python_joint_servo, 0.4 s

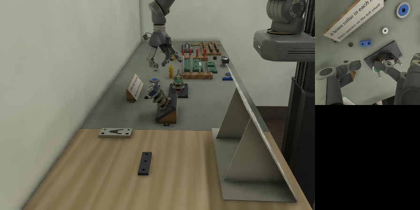R joints -25 51 -48 103 34 59 63, 598 -103 148, 0 0 -100, -58 -82 -1, 32, tips 0 -29 158, 30 124 158, 0 27 161, -30 125 157. Torso joints 866. Base. Camera 411 1360 552, 13 -91 -38, -99 -13 -3
arm.servo_j([-0.440, 0.883, -0.846, 1.798, 0.588, 1.022, 1.091])
arm.gripper.move(0.032)
arm.move_thumb(0.000, -0.029, 0.158)
arm.move_index(0.030, 0.124, 0.158)
arm.move_middle(0.000, 0.027, 0.161)
arm.move_ring(-0.030, 0.125, 0.157)
torso.move(0.866)
base.move(0.000, 0.000, 0.000)

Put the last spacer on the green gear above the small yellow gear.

arm.servo_j([-0.401, 0.940, -0.738, 1.699, 0.560, 0.984, 0.920])
arm.move_thumb(0.000, -0.028, 0.158)
arm.move_index(0.030, 0.125, 0.157)
arm.move_middle(0.000, 0.027, 0.160)
arm.move_ring(-0.030, 0.124, 0.158)
base.move(0.000, 0.000, 0.001)
